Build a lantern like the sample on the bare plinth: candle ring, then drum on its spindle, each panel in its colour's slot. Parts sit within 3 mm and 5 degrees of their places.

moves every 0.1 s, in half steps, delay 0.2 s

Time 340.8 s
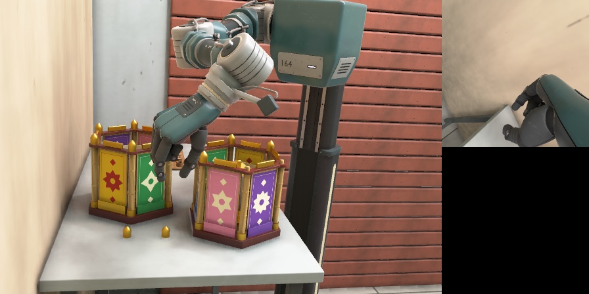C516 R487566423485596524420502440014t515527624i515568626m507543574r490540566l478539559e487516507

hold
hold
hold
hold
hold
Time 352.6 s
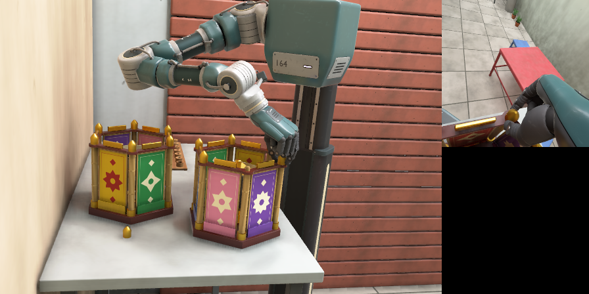C516 R543579505513597521589498455005t516533624i516562625m507544564r490543557l479541552e448536551

Rm500499501
R502498501t500498500i500502500
Rt500498500i500502500e496492500
R504496500t500497500i500503500l501500500
R504482500500502500500t500491500i500508500m500500502r500500502l501500501
R504456502500504500500t500491500i500508500m499500506l501500503
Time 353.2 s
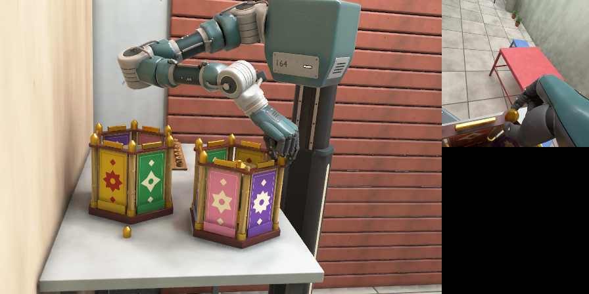C516 R543579505513597521589498454010t516530624i516565625m507544564r490542557l478541552e448535551

R490436498500510504500m499499507r500499506l501499503
R472432495500520511500m499500506r500499504l500499502
R450440490501530513500m500500504r500500504l501498503
R438450487500534515500r500500502l501498503
R431462484502536516500i499500500r500500502
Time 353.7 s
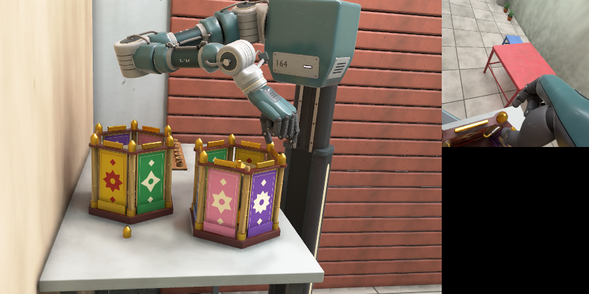C516 R537565504510598519582503443022t515521624i516573625m506543573r490541563l478539556e444526552

R429474483502536516500m500500501r500500502l500500502
R432484482502536516500r500500502
R432492482501534518500
R433500483501534518500l500501501
R435508484501536518500
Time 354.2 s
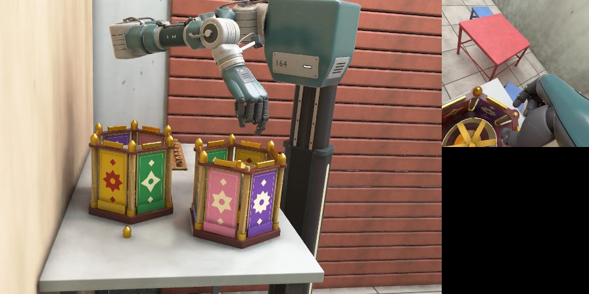C516 R517559498501598519556515419023t515521624i515574625m506543574r490541566l479538559e439518560

R439514485501536518500e493486521
R440516483501536518500e496490516
R441520486501536518500e496494516
R443524487500536515500
R444526489499534517500
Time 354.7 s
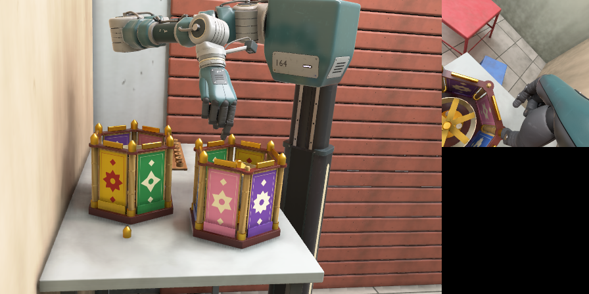C516 R500564494493598521525522406023t515521624i515574625m506543574r490541566l479539560e438515565

R446528490501534518500
R447530491501536518500
R447530491502536516500
R448532494502536516500
R448532495501534518500
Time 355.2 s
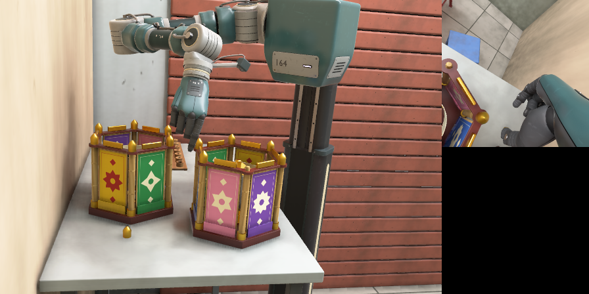C516 R485571492487596525491524403023t515521624i515574625m506543574r490541566l479539560e438517566

R448534495499534517500
R450538496499536517500
R450540496501536518500e505514487
R452542495501536518500e504512484
R454546496501536518500
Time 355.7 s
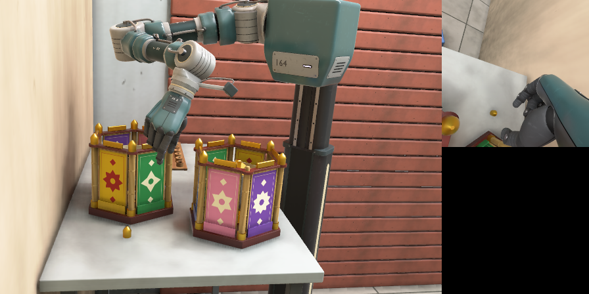C516 R472580491482594530462521410023t515521624i515574625m506543574r490541566l479539560e439521564

R458552497501536518500
R460556498502534516500
R462560497500534515500
R466564499499536517500
R470570498501536518500
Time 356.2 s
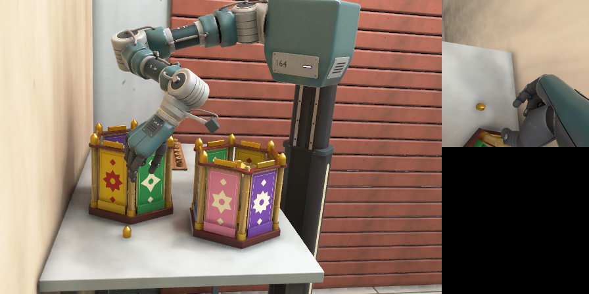C516 R461593490480591537433515427023t515521624i515574625m506543574r490541566l479539560e442527559

R477576499501534518500e528542464
R483582499501534518500e533544462
R487582499500534515500e538548462
R494580500500532515500e542550463
R497560501500522511500
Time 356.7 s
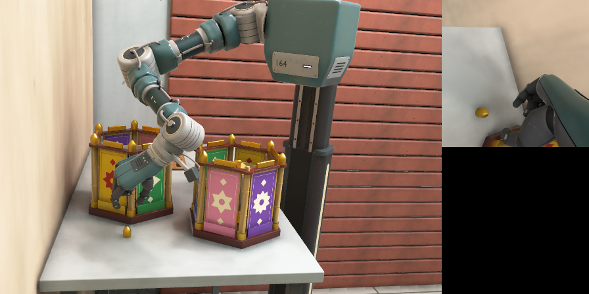C516 R454615490480587545411503454023t515521624i515574625m506543574r490541566l479539560e450539550

R502530501500510506500
hold
hold
hold
R502510501t499504500i500495500
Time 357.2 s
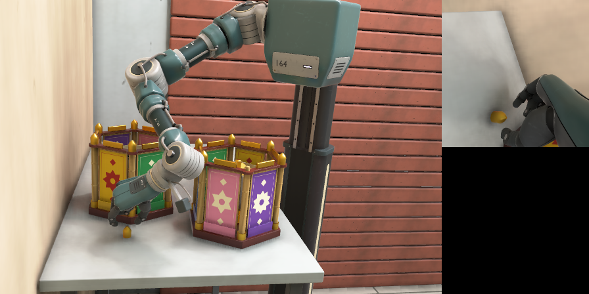C516 R454621490480586546408500461023t515521624i515574625m506543574r490541566l479539560e454544546

R500522500
R502528501t500504500i500495500
R502526501t500504500i500495500
R502520501i500495500
R502514501t500503500i500494500
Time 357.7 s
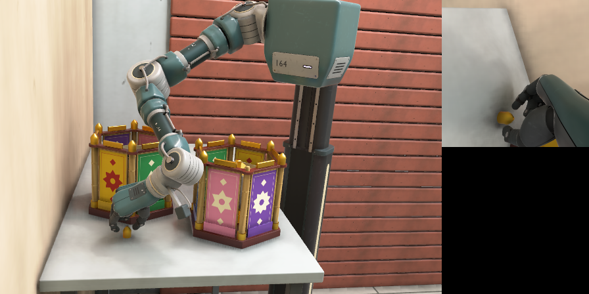C516 R453626490480586546408500461015t515525624i515568626m506543574r490541566l479539560e456546546

Rt500504500i500494500
R502502501t500504500i500494500
Rt501504500i501494500
Rt501500500i500497500
R504498502t501505499i501493498m500500499r500500499l500500499
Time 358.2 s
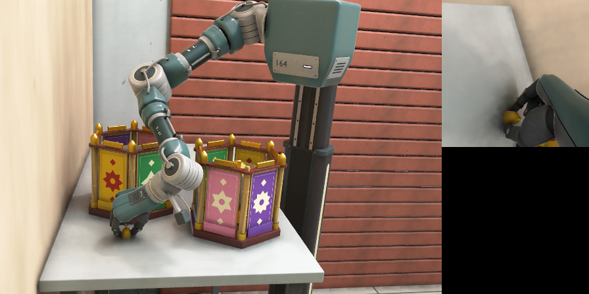C516 R453628490480586546408499461008t515529625i515561626m506543574r490541566l479539560e457547546

R504496502t501511497i502488496m500500497r500500497l500500497
R504492502t501513496i502487495l501500497
R503482499t500509498i501494498m500500497r500500497
R499462491500494500500t500506498i501495498m500500497r500500497l501501498
R498440480500486500500m500500497l500500498e478464500
R499424461500476500500m500500497r500500497l500500498e478454491
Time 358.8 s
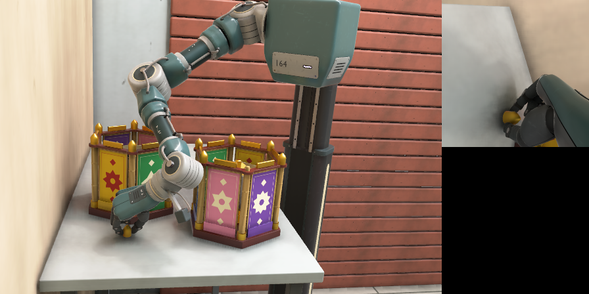C516 R453624489479586546409500459007t515530624i516560625m506544570r490541562l479539556e456546546

R507416447500470500500m500500497r500500497l500500498e481452483
R521414444500466500500e485454483
R537414453500464500500e487456484
R551420467500462500500t501506499m500501498r499501499l500501499
R559424479500462500500
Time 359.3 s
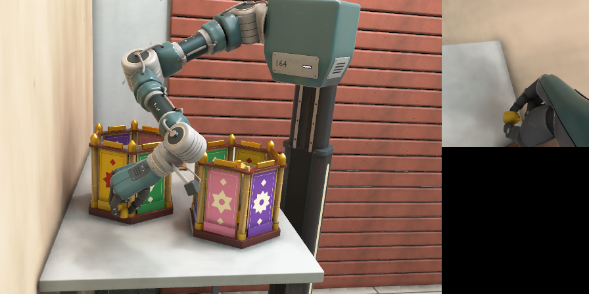C516 R455606478470587540420500440007t515530624i516560625m506544567r491541559l479540553e451534543

R565428490500464500500
R569434496500464500500
R571438502500464500500t501508498i501493498r500501499e492466492
R572440504502464501500t501510498i501492498m500500499l500501499
R575442508502464501500t501511497i501491497r500501498
